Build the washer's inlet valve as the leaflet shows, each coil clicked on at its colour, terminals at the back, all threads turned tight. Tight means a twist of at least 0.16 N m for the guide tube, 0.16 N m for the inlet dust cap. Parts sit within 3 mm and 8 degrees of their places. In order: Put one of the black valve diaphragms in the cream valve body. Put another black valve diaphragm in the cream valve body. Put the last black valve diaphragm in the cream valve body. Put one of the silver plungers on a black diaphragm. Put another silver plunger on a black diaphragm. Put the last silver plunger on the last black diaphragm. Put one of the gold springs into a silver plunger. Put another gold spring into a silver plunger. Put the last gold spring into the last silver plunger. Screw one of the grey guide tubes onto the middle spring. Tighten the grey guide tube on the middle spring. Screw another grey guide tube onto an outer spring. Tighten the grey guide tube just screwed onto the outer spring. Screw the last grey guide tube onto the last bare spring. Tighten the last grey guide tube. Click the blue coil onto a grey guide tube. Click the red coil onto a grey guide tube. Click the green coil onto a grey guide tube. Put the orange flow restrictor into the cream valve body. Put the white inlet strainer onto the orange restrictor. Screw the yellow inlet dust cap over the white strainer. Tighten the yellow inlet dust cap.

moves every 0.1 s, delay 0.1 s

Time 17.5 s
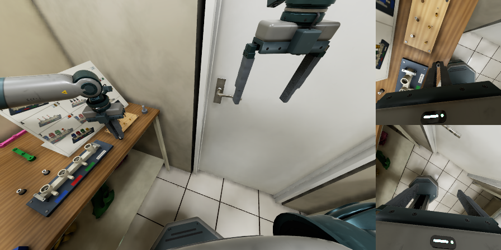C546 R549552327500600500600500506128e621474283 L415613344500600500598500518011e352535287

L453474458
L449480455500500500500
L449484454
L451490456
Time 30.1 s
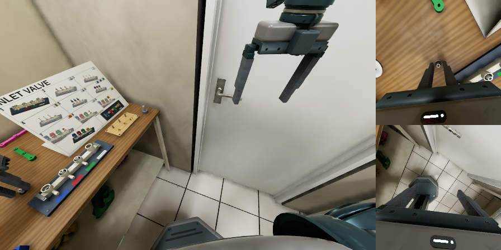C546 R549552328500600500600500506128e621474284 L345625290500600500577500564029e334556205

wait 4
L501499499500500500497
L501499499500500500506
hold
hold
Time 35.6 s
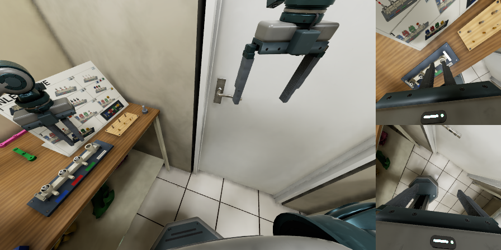C546 R549552328500600500600500506128e621474283 L388603336500600499576500565024e341534265

L521503571
L520507568
L519513563
L514519549
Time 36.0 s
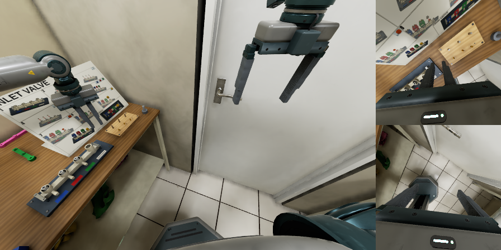C546 R549552328500600500600500506128e621474283 L394605357500600499576500565024e349533282

L509523533e520509529
L504523516
L501518506
L500511500
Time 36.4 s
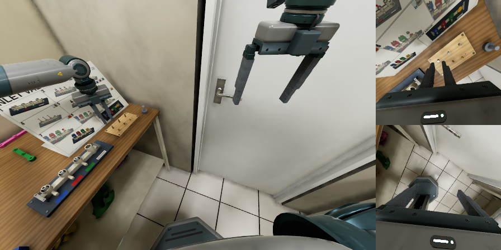C546 R549552327500600500600500506128e621474283 L397614368500600499576500564024e357537294

hold
hold
hold
hold
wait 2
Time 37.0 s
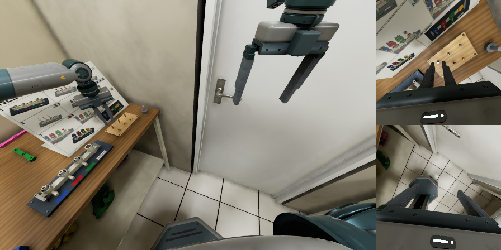C546 R549552327500600500600500506128e621474283 L397615369500600500576500564024e357537294

L499499499
hold
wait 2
L500503499
L500508498
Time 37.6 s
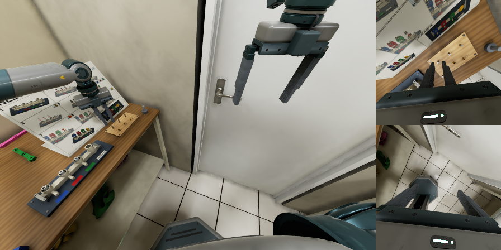C546 R549552327500600500600500506128e621474283 L397615369500600500576500564024e357537294

L500515498
L501519499
L501518499
L501513499
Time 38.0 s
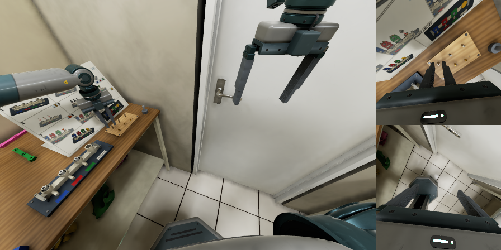C546 R549552327500600500600500506128e621474283 L397621368500600500576500564024e357541294

hold
L500502499
hold
L500499500500500500483
hold
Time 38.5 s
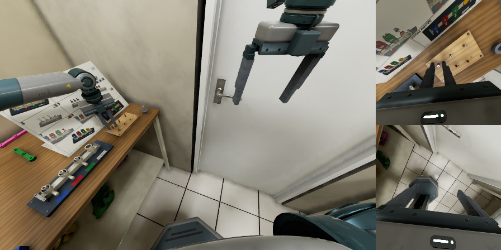C546 R549552327500600500600500506128e621474283 L397623368500600500576500564024e356542294

hold
L500499499500500500497
hold
hold
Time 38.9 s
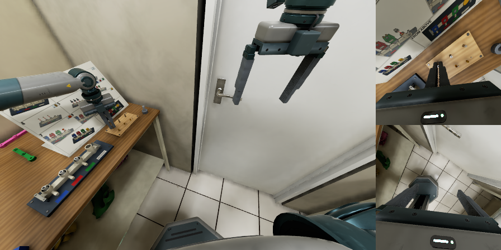C546 R549552327500600500600500506128e621474283 L397623368500600500576500564005e357542294

L500499499500500500506
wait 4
L501494499
L500487498
L499476492
L496468483
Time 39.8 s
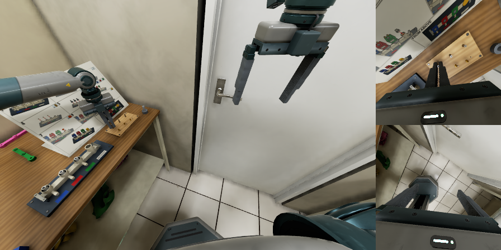C546 R549552327500600500600500506128e621474283 L397621368500600500576500564006e356540293

L491464466
L486464451e475483460
L482470438e470486449
L481476431
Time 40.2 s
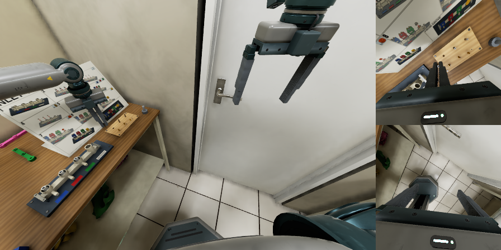C546 R549552327500600500600500506128e621474283 L393609356500600501576499564006e348534280

L480482428499500500500
L480485427
L480488427
L480489426
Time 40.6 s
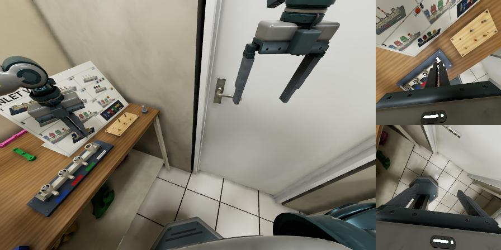C546 R549552328500600500600500506128e621474283 L387603336500600501576499564006e340535264

L480490426
L480492426
L480497428
L482503433
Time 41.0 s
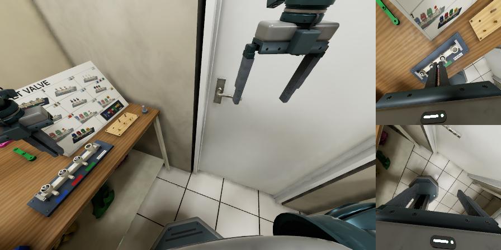C546 R549552328500600500600500506128e621474283 L379599308500600501576499564006e332543233

L486511447
L491518463
L495520480
L498517491
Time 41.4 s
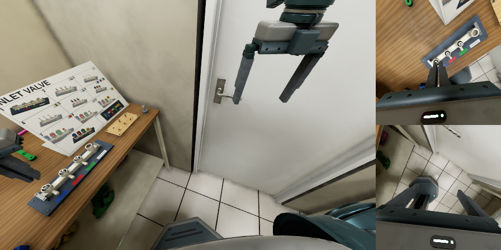C546 R549552328500600500600500506128e621474284 L374603291500600500576500564006e332550218

L500510497
hold
hold
hold
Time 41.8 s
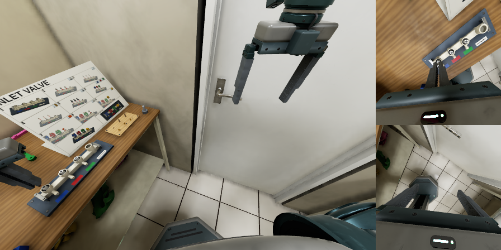C546 R549552328500600500600500506128e621474283 L374607289500600500577500564006e332550216

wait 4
L502499500
hold
hold
hold
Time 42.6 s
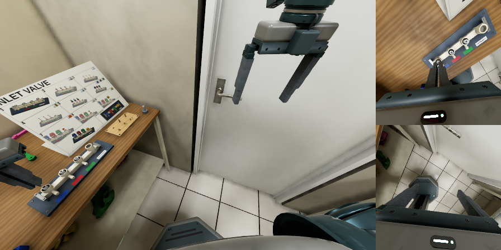C546 R549552328500600500600500506128e621474283 L374607290500600500576500564006e332550217

hold
L500502499
L500506499
L501509499
L501510499
